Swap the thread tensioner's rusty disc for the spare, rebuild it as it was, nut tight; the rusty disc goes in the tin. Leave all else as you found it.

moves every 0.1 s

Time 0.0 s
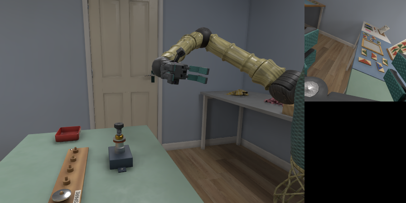C511 R529507402534507406407490465112e573462549

hold
R500500499
R498499498500501500500
R495499495500502500500
R492498492501504501500
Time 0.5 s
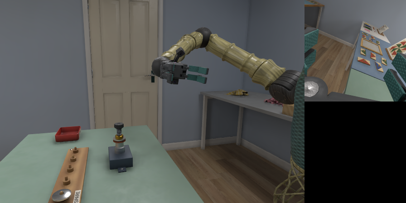C511 R528507401533507406406490467112e573462549

R488498489501506501500e497502498
R485497488500508500500e495505499
R482497486500509500500e495504498
R479496484501511500500e494503496
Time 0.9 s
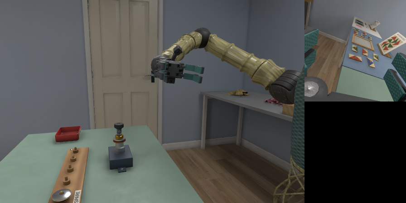C511 R522506397524508403404490475112e571462547

R476496482502512500500e493504495
R473495482502513500500e493504494
R470495483502515500500e492505494
R468495483502516499500e492505494
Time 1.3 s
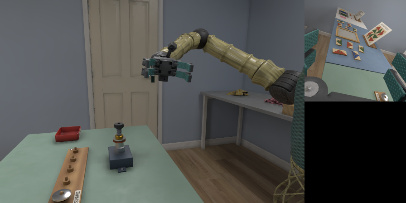C511 R511504390506511401401491493112e568464544

R467494484502517499500e491506493
R466495485503518498500e490507493
R465495488503519498500e490507493
R465497490503519497500e489509493
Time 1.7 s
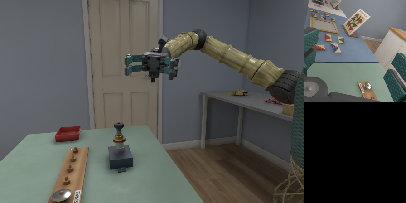C511 R496502383482515403402493517112e563466541

R467499493504519496500
R468500495504519495500
R470500498505519495500e488512493
R473502501505519494500e488512492
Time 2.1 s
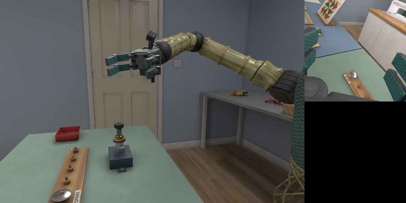C511 R482502380458523412410498543112e559469537

R476503504506519493500e488513492
R478505506506518492500e489512492
R482507508506517492500e489511491
R486507509506516492500e489512491
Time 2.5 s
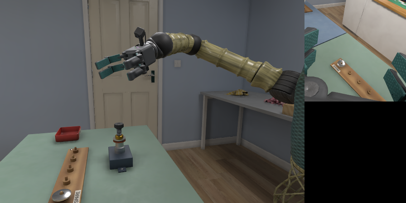C511 R472504383440536429424503565112e554474533

R490507510507515492500e490510491
R492509511507514491500e491509491
R495509511507513491500e491509490
R498508511507511491500e493507492
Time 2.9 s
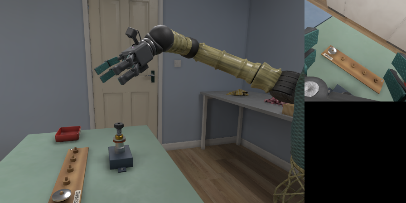C511 R467508387432551447440504580112e550478529

R500508511506510492500e493507493
R502507511506509493500e494507494
R503507510506508493500e494507494
R504505509505507493500e495506494
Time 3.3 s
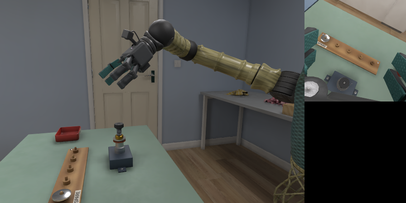C511 R468512393433564463454503589112e547482527

R505504508505506494500e496505495
R504504507504505495500e496505496
R503503505503503496500e497503497
R502502504503502497500e498502497
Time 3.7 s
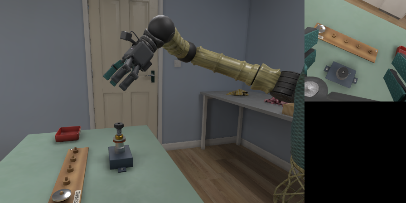C511 R469513396436571471460501592112e546484526

R502501503502502498500e499502498
hold
hold
hold
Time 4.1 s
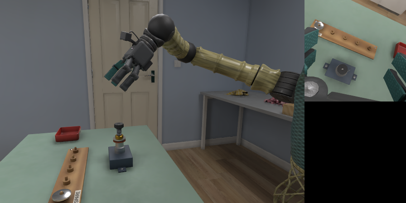C511 R470514397437573474462500593112e545484525

R501502499500503497500
R501504499500507493500
R501507498500510491500
R502510498500511489500
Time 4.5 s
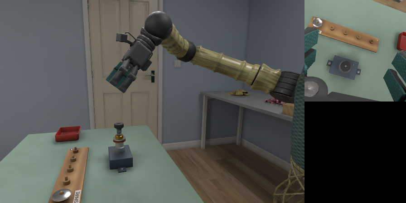C511 R470516397441578479471503596112e544483521

R503514499500512488500
R504518499500513487500
R505523498500513487500
R505525499500513488460
